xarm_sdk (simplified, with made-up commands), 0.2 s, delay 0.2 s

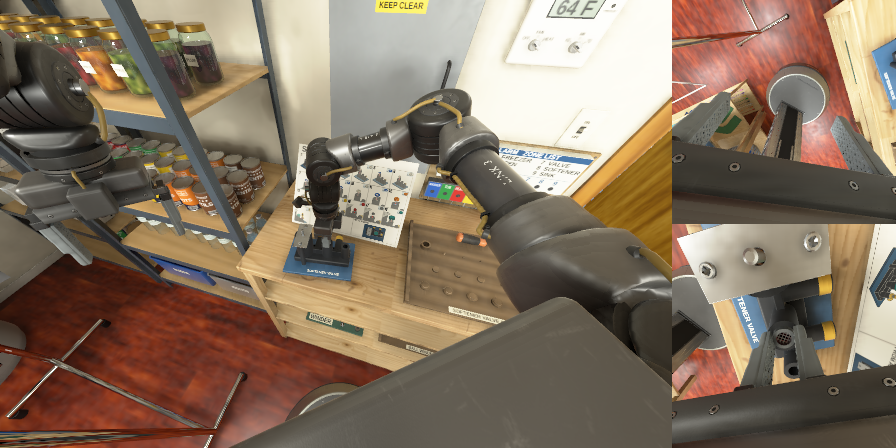R 542 -149 952, 0 0 -100, 88 -48 0, 22. L 436 196 1232, -9 11 -99, 25 -96 -13, 110. Head -20 48. Camera 124 -27 1511, 63 -23 -74, -34 -94 0
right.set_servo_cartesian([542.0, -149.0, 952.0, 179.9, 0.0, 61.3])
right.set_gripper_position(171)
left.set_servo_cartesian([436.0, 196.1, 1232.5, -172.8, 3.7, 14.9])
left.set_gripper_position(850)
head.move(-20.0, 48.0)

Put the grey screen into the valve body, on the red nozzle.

right.set_servo_cartesian([542.2, -149.1, 950.9, 179.8, 0.1, 61.3])
right.set_gripper_position(287)
left.set_servo_cartesian([436.1, 196.0, 1231.8, -172.8, 3.8, 14.9])
